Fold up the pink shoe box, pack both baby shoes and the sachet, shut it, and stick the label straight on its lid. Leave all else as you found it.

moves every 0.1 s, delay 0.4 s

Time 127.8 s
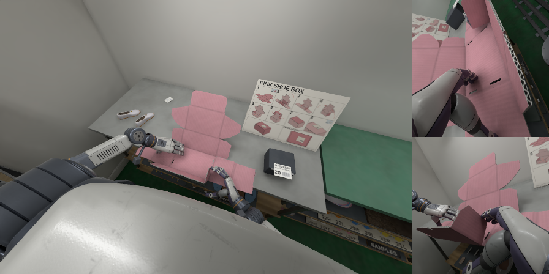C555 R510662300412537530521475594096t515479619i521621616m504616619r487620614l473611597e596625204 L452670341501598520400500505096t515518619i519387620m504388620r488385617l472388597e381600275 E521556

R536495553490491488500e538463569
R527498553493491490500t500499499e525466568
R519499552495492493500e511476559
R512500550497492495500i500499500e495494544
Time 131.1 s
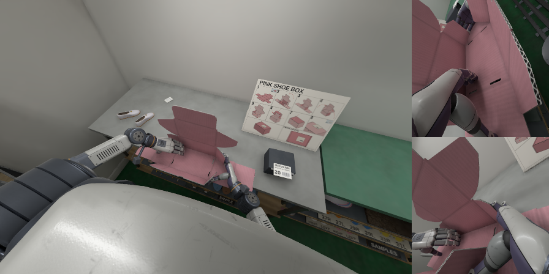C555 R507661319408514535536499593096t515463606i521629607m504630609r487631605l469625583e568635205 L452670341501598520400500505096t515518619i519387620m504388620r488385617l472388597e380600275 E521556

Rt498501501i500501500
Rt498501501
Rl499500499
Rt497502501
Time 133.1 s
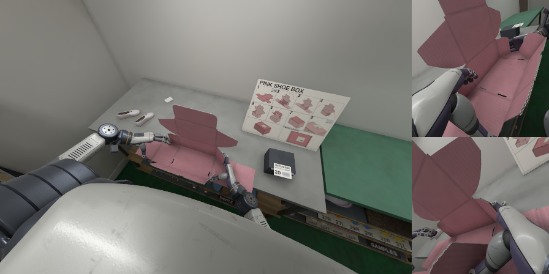C555 R507662319409517538538495592096t515464606i521630607m504630609r487631605l470625584e565635204 L439655336542588478419526447096t515522617i521385619m504384620r488383616l472386595e378598263 E521556

L489509495477477482500
Rl496502497 L492508494478478482500
L498507493480479483500
L515504490485483485500
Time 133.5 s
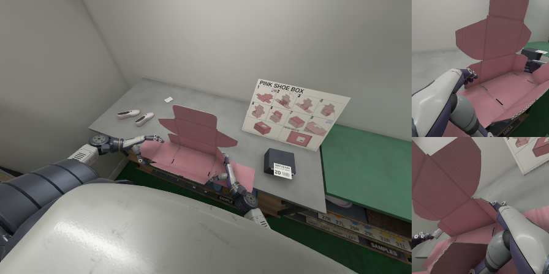C555 R507662319409517538538495593096t515464606i521630607m504630609r487631605l470625583e565635204 L434655334572563471450520416096t515522617i521385619m504384620r488383616l472386595e381602253 E521556

L532500489492487488500
Rl496502497 L541497493497491491500e517509475
L538495499499493494500
Rl495502497 L528493509500495496500
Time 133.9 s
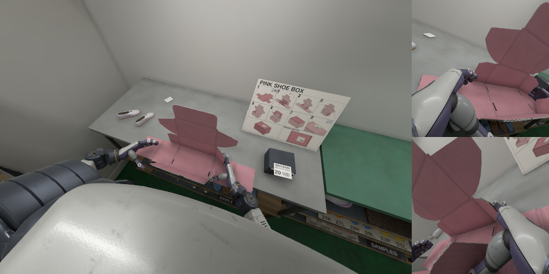C555 R507662319409517538537495593096t515464606i521630607m504630609r487631605l470625583e565635204 L432656331590539480476505403096t515522617i521385619m504384620r488383616l472386595e384605246 E521556

Ri501500500 L518493516500496497500
L511495521500497498500
Rt500501500l495501497 L509498520499498500500
Rt500499498l495501497 L507500519499498500500
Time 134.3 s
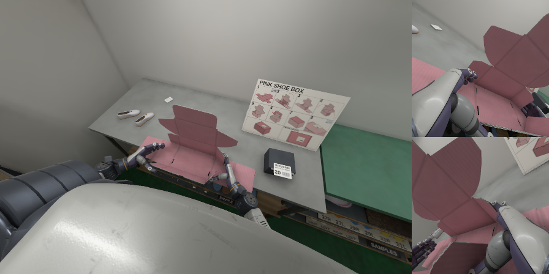C555 R507662319409517538537495593096t515464606i521630607m504630609r487631605l470626583e565635204 L445654328596525491490500400096t515522617i521385619m504384620r488383616l472386595e390608236 E521556

Rl495502496 L506501517t501501501
Ri499500500l495502496 L504501513500499500500
Rl495502495
Rt500499500l495502495 Lt500499500
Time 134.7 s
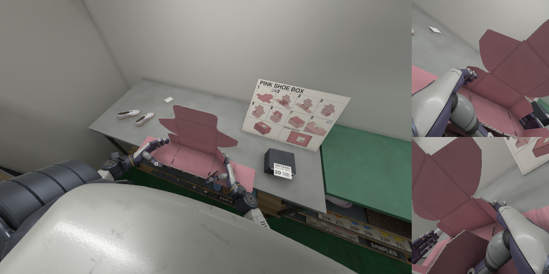C555 R507662319409517538538495592096t516465608i522630607m504630609r487631605l470625583e565635204 L451651334597522495495500400096t515522617i521385619m504384620r488383616l472386595e392611239 E521556

Rl495503495
Rl495503494
Ri500499501l495503494
Rl495503494 Lt499499500
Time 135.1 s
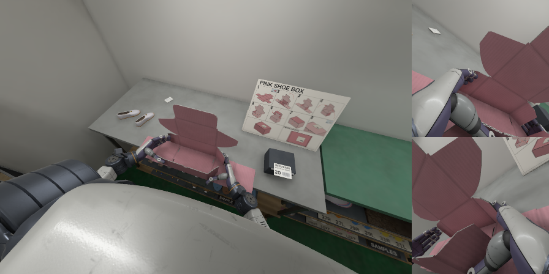C555 R507662319409517539538495592096t515464606i521630607m504630609r487631605l470625583e564635204 L452651337597522496496500400096t516523618i521385619m504384620r488383616l472386595e392612241 E521556

Rl495503494 L501503505
Rl495503493 L501504506
Rl495503493
hold
Rl495503493
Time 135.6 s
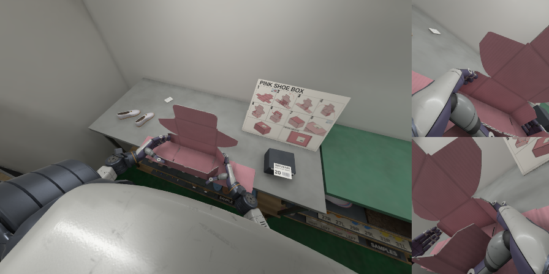C555 R507662319409517538538495592096t515464606i521630607m504630609r487631605l470626582e565635204 L452651337597522496496500400096t515522618i521385619m504384620r488383616l472386595e392612241 E521556

Rl495503493 Lt499500499
Rt500500501m500499502l495504492
Rt505507509m500496506l495504492
Rt506509510l495504492 Lt501500500
Rt505508508m500496506 Lt499500500
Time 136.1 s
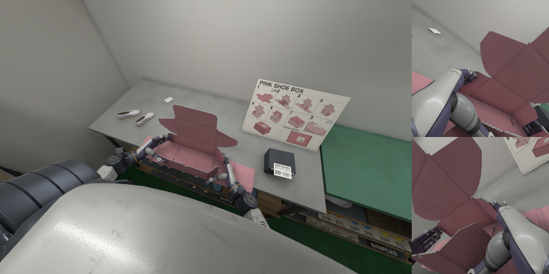C555 R507662319409517538538495592096t515464606i521630607m504630609r487631605l469626581e565635204 L452651338597523496496500400096t515522618i521385619m504384620r488383616l472386595e392612242 E521556

Rt507506504m501495506 Lt499500500
Lt501501500
Rm502495505
Rm502495505
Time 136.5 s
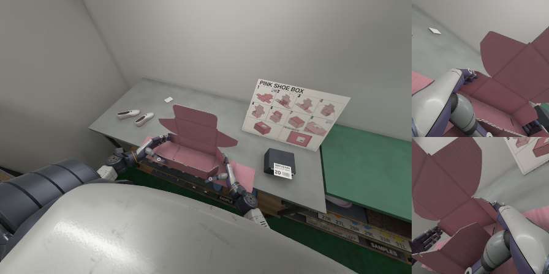C555 R507662319409517538538495592096t519469614i521630607m504628613r487631605l469627581e565635204 L452651338597523496496500400096t515522617i521385619m504384620r488383616l472386595e392612242 E521556

Lt502500500
hold
hold
L498503499500499500500t498501500i500507504m500507504r500508504l500506505
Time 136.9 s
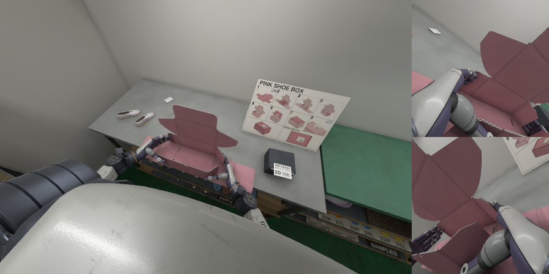C555 R507662319409517539538495592096t526475618i521629607m504628617r487631605l469627581e564635204 L452651338597523496496500400096t516523617i521385619m504384620r488383616l472386595e392612242 E521556

L494504494500498500500i500512507m500512506r500513506l500510508e500497490
L491505491501498500500i500512506m500512505r500512505l500510507
L489505493502498501500t499500500i500512503m500512502r500510502l501511506
Rm499502500l496503496 L489506496502498501500i500509501m500512500r500513500l501508504
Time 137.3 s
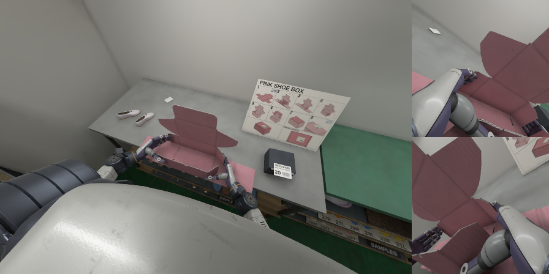C555 R507662319409517539538495592096t526475618i521629607m505629618r487631605l469627581e564635204 L452651338597522496496500400096t518523617i521385619m504384620r488383616l472387595e392613242 E521556

Rt502501500m498501501 L489506498503498501500i500513500m500512500r500512500
Rt504503500 L489507500503497501500t500498501i500502500m500500501r500506500l500504502
Rt504505501m498500501 L490507501503497501500t500488505i500504501m500500501r500503500l500505502
Rt504505502m500501501 L491508501503498501500t500495503i500504500m500505500r500504500l500506503
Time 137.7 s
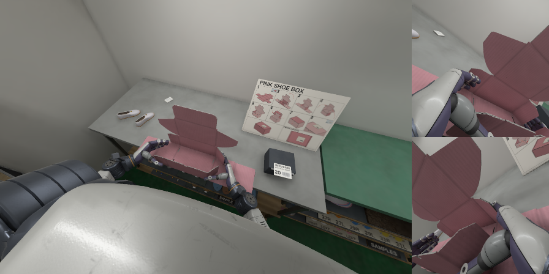C555 R507662319409517539538495592096t526474617i521629607m505629618r487631605l469627580e564635204 L449653334597523500499502400096t515523617i521401625m504399625r488399622l472400604e393612238 E521556

Rt504503502m501502500 L491509502503498501500t500490505i500504500m500504499
L491510502503498501500t500490504i500502500m500504500
Rt502498499m501502498 L491510502502498500500t500489504i500501500m500503500
Rt503497498 L491509502502498501500t500491502
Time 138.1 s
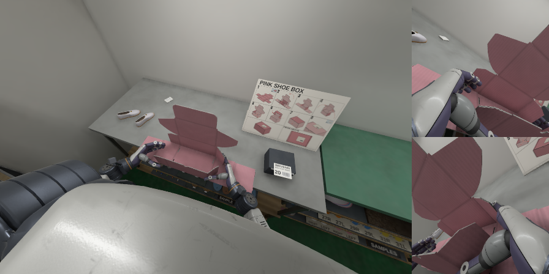C555 R507662319409517538537495593096t529475617i521629607m503632618r487631605l469627580e565635204 L444655333597524504503507400093t515516621i521409626m504406626r488409621l472407608e396613234 E521556

Rt503495497 L493509502503498501500t500491501
Rt503496497 L494509502503497501500t500490500
Rt504499499 L495508502503497501500t500495500i500501500m500501500
Rt501503501 L495507502503498501500t500487501i500510500m500505499
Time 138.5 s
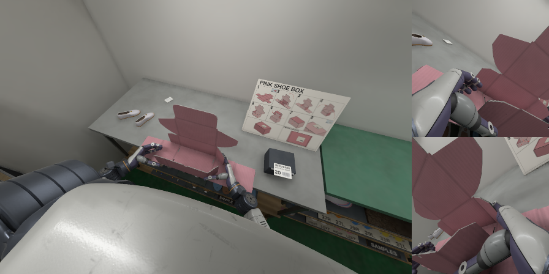C555 R507662319409517538537495593096t531474617i521629607m504634617r487631605l469627580e565635204 L441658333597524508505511401081t515507624i521411626m504411626r488411621l472409609e399615234 E521556

L496506503503498501500t500499500i500501500m500500499
L498505504503498501500t500500499i500498500m500499500
L500504506503498500500
L504502513503498501500t500502499
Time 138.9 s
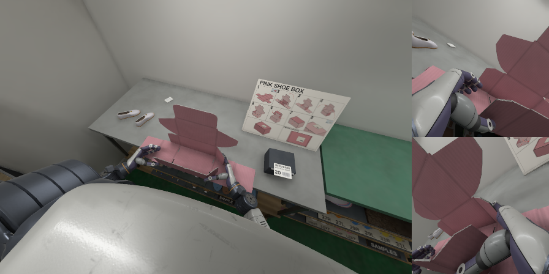C555 R507662319409517538537495593096t534470614i521629607m504635617r487631605l469627580e565635204 L438661333596526513509516402067t515495625i521414626m504413625r488411621l472410609e402617233 E521556

L507502520504498501500t501490500i500506500m500503500
L514502524503498501500t500499500i500499500m500499500e506508513
L520502522501498500500m500499500
Rt489503503 L526501517499497500500
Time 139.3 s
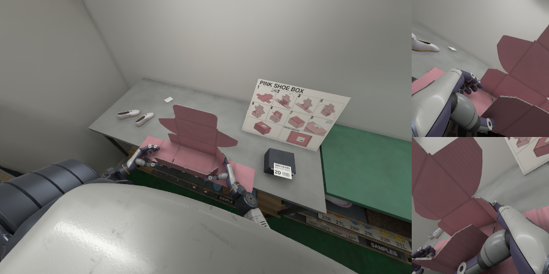C555 R507662319409517538537495593096t533471614i521629607m504635617r487631605l469627580e565635204 L437662334595525516511520403067t515495625i521413626m504412625r488411621l472410609e404619233 E521556

L531501510t500502500
Rt493502502 L534501502500500500500
Rt497502501 L533502496500503500500
Rt498501500 L528502493500505500500
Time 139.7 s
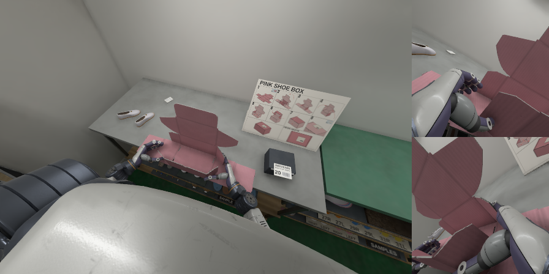C555 R507662319409517538538495592096t532473615i521630607m504635617r487631605l469628579e565635204 L444662341595526520514523404067t515494624i521412626m504412625r488411621l472410609e408623237 E521556

Rt498503501 L522502493499507500500
L514501497499507500500t501502500
L504500501499506500500e488497508
L482495508495505498500
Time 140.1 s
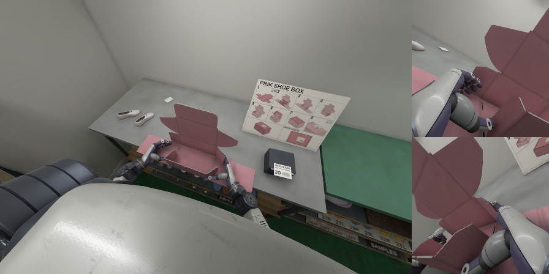C555 R507662319409517538538495593096t524474617i521630607m504635617r487631605l469628579e564635204 L455662340595526517511524403067t514494624i521412626m504412625r488411621l472410609e412624236 E521556

Rt487504502 L461491516491505496500t502503500
Rt487503501 L455491527488511496500
Rt488502500 L465496536487518496500t500501500
Rt492501499 L481499541486523497500t499499500
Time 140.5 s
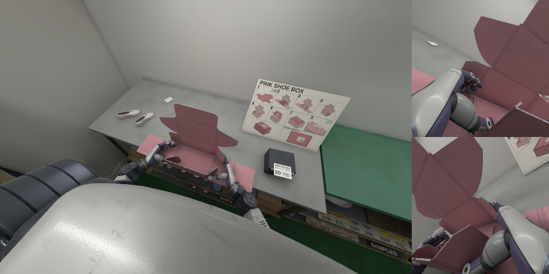C555 R507662319409517538537495593096t523473616i521630607m504635617r487631605l469628579e565635204 L458661338596525509503523403066t514493625i521412626m504412625r488412621l472410609e410624237 E521556

Rt496500500 L495501539486523498500
L508502528486523500500
L514502514487521500500
L511501498491517502500e500491530
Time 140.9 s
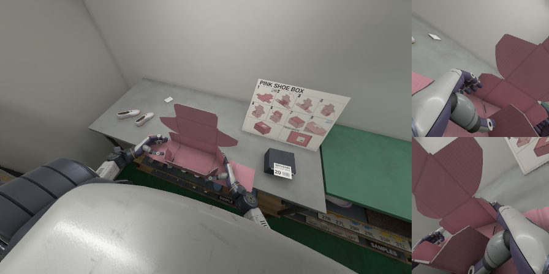C555 R507662319409517538537495593096t509474616i521630607m504635616r487631605l469628579e565635204 L443658349597519485483506402069t515496625i521412626m504412625r488412621l472410609e395618260 E521556

L508502484497513502500e494492508
Rt496506502m500498501 L509503475504507502500e491496485
Rt494509503m500497503 L512505472509500501500
Rt493512503m501495504 L519506472512492502500
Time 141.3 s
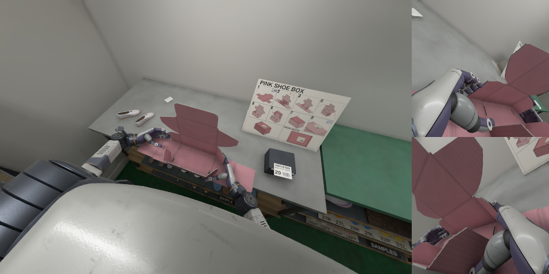C555 R507662319409517538538495592096t507474616i521631606m504635616r487631605l468628578e565635204 L445657355590514459460492409068t515495625i521412626m504412625r488412621l472410609e396615279 E521556

Rt494510503m501494505 L523507475514487503500
Rt497506502m501493504 L526506481513490501500i500500499
Rt499500500 L528506487511497499500
L529505492508501498500
